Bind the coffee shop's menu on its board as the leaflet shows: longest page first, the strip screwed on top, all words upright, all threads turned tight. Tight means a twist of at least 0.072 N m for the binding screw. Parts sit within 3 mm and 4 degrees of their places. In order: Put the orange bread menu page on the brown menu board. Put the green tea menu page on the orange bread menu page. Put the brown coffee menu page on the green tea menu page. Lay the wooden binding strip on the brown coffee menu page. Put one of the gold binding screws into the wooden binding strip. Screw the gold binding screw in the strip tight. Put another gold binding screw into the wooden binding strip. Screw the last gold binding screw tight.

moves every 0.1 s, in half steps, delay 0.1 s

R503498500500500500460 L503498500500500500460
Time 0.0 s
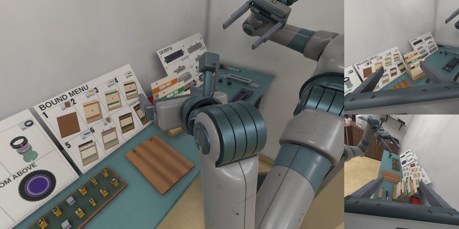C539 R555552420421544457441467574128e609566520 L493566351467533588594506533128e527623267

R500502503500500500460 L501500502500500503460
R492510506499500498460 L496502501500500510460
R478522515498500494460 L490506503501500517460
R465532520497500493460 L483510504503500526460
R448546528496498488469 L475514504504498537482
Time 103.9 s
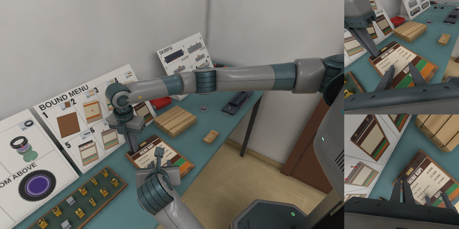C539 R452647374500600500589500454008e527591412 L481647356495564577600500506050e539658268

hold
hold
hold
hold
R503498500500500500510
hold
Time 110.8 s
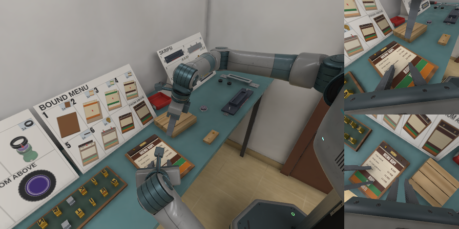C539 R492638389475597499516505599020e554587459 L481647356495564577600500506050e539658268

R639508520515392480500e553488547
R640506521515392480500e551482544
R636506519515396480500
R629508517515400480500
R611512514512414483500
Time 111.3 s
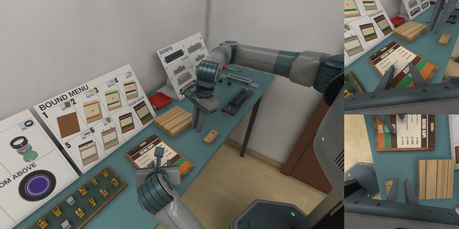C539 R524640394491599497434496575020e568584471 L481647356495564577600500506050e539658268

R587518510509432485500
R559522507505456491500
R532522502502476493500
R513516500502490496500
hold
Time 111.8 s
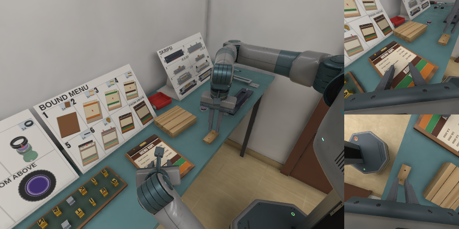C539 R538644396498600500410499544020e571586473 L481647356495564577600500506050e539658268

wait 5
R500498497
hold
hold
hold
R500502497
R502506499
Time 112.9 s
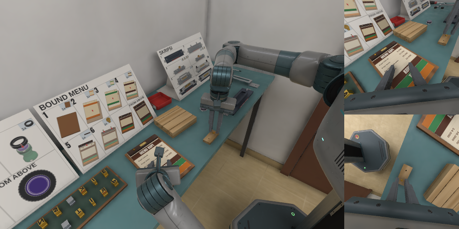C539 R539645395500600500410500543020e571586473 L481647356495564577600500506050e539658268

R502512499
R500516500
R500516500
R500512500
hold
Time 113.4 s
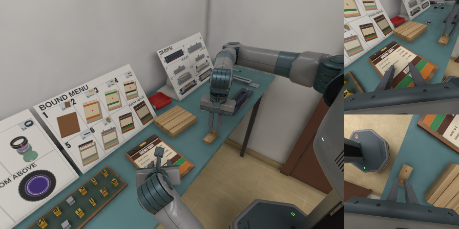C539 R538648396500600500409500543020e571588473 L481647356495564577600500506050e539658268

hold
hold
R502498499500500500497
R502498499500500500496
hold
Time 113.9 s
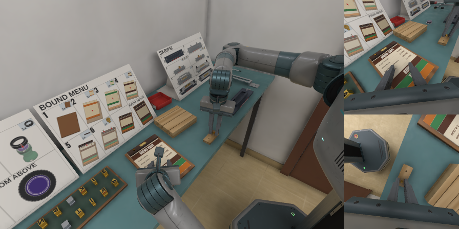C539 R538649396500600500409500543016e572588473 L481647356495564577600500506050e539658268

R500498497500500500497
hold
R502498499500500500497
hold
R502498499500500500497
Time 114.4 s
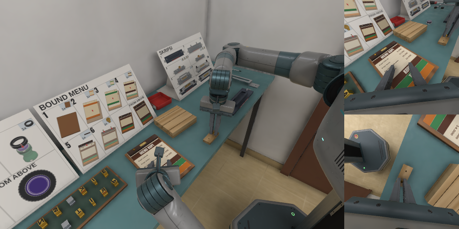C539 R538649396500600500410500543010e572588473 L481647356495564577600500506050e539658268

hold
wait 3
R502494499
R500486497
R497470497501496502500
R489456496501488502500
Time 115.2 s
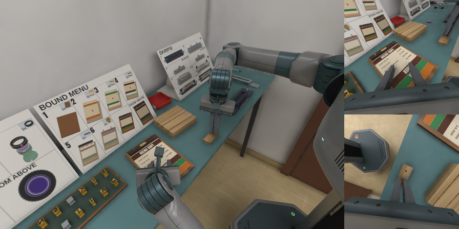C539 R538648396500600500410500543008e572588473 L481647356495564577600500506050e539658268

R469450494501470504500
R447452491501450504500
R422464486501426507500e464482475
R401478482499410508500e462488472
R390488481499398508500e457496465
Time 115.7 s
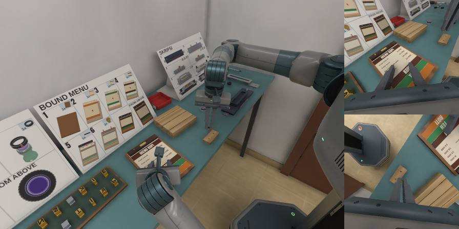C539 R528639394497600499401497511008e565583469 L481647356495564577600500507050e539657268

R383492481498392507500e453500461
R381494483498390504500e449502456
R380494481498390504500e446496451
R381496483500390503500
R381498485503390503500
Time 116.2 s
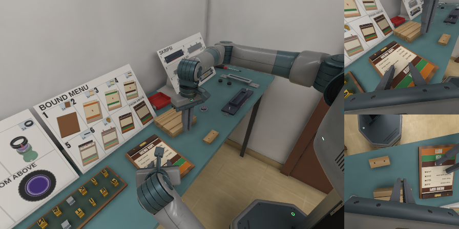C539 R503638391497600494423494437008e555582460 L481647356495564577600500507050e539658268

R380500488504390502500
R382504490507390502500
R387508493507394502500
R394514495510400502500
R411520497508418504500
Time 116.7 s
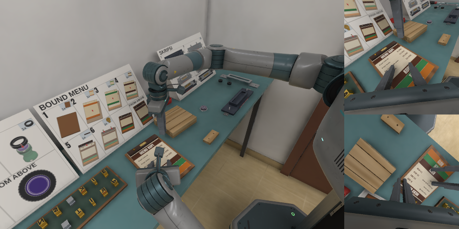C539 R480638389501600495485495401008e543581447 L481647356495564577600500507050e539658268

R435522498507438505500
R460522501507462505500
R480518501504480505500
hold
hold
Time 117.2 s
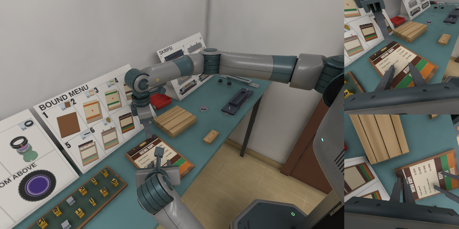C539 R466643389501600500529500404008e536581436 L481647356495564577600500506050e539658268

hold
R503500500
hold
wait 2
R507500499
R510502500
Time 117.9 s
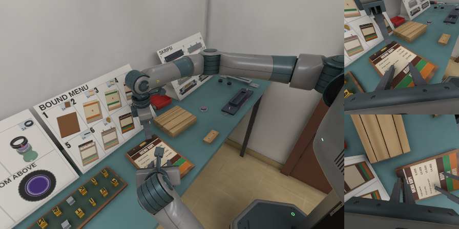C539 R466644389500600500529500404008e537581437 L481647356495564577600500506050e539658268

R514506502
R515506503
hold
hold
R503500500
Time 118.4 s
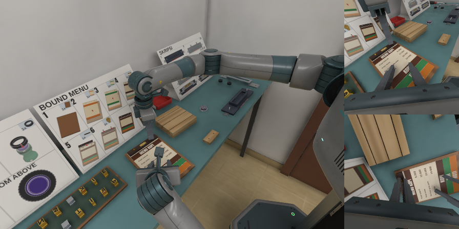C539 R468645389500600500529500404008e538582438 L481647356495564577600500506050e539658268

R502504499
R502508499
R502508499
R502508499
R502506499
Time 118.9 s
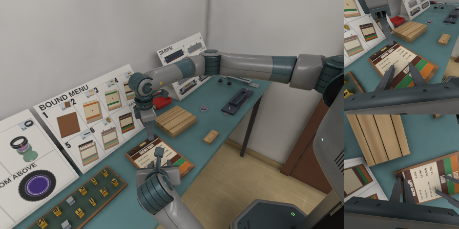C539 R468646389500600500529500404008e538583438 L481647356495564577600500506050e539658268

hold
hold
R503502500500546500500
R503502500500594500500
R503502500500628500500
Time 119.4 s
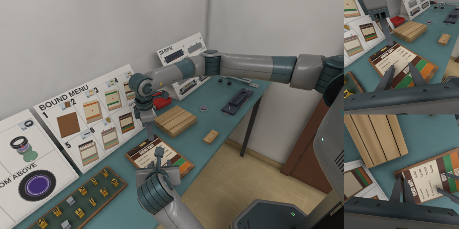C539 R468647389500600500516500401008e538583438 L481647356495564577600500506050e539658268

R502502499500638500500
R502502499498642501500
R502502499498642501500
R503502500498642501500
R503502500500642500500
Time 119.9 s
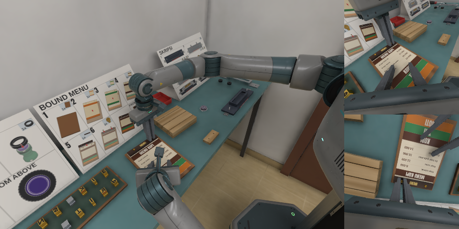C539 R468647389499600500425500434008e538585438 L481647356495564577600500506050e539658268

R503502500500642500500
R503502500499642498500
R503502500500642500500
R503502500500644500500
R503502500500644500500
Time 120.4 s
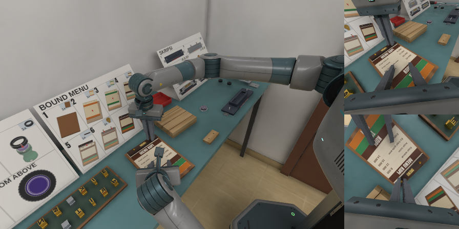C539 R468647389500600500409500542008e538587438 L481647356495564577600500506050e539658268

R503502500498644501500
R504502499500642500500
R504502499500642500500
R504502499500642500500
R504500499500642500500
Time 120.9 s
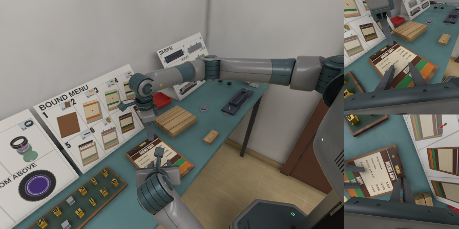C539 R468647389499600500491500600008e538589438 L481647356495564577600500506050e539658268

R504500499500642500500
R504500499499642498500
R502500499499642498500
R502500499500642500500
R502500499500642500500
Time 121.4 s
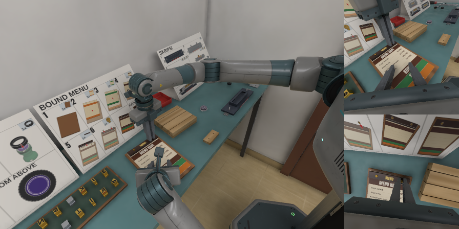C539 R468647389500600500575500566008e538591437 L481647356495564577600500506050e539658268

R502500499500642500500
R502500499500642500500
R502500499500634500500
R502500499500594500500
R502500499500550500509
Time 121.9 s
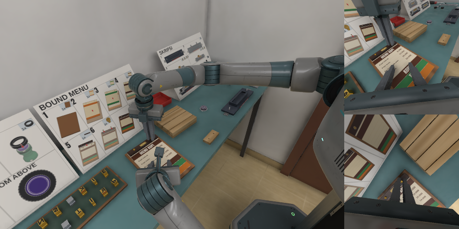C539 R468647389500600500593500464008e538595436 L481647356495564577600500506050e539658268

hold
hold
hold
R503498500500492500500
R503498500500454500500
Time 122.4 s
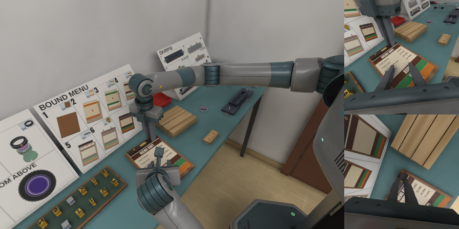C539 R468647389500600500591500458017e538595436 L481647356495564577600500506050e539658268

R502498499500410500500
R502498499500376500500
R502498499500364500500
R502498499498360501500
R502498499498358501500
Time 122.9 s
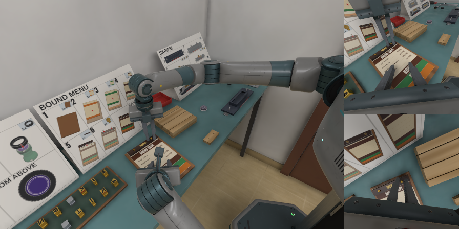C539 R468647389500600500596500528017e538593436 L481647356495564577600500506050e539658268

R502498499500358500500
R502498499501358502500
R502498499501360502500
R503498500500360500500
R503498500500358500500
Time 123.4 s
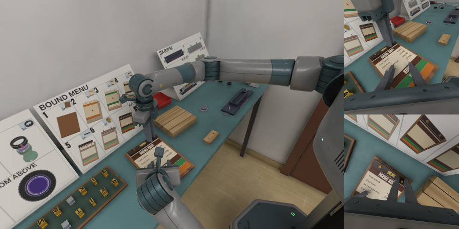C539 R468647389500600500523500597017e538590437 L481647356495564577600500506050e539658268

R502498499500358500500
R502498499500358500500
R502498499500360500500
R503498500500360500500
R503498500500360500500
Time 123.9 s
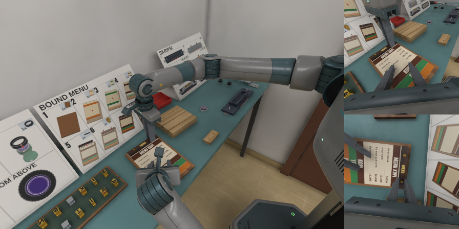C539 R468647389500600500427500569017e538587438 L481647356495564577600500506050e539658268

R502498499500358500500
R502498499500358500500
R502498499500358500500
R501498502500358500500
R503498500500360500500
